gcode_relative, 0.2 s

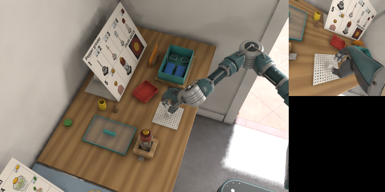R 583 -172 78, 0 1 -100, 85 -53 0, 28, tips 15 25 124, 24 68 125, 6 68 125, -10 40 66, -22 39 60. Base. Camera 465 539 1205, 18 -54 -82, -95 -32 0

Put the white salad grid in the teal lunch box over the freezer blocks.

G91 G1 X2.5 Y1.0 Z-17.3
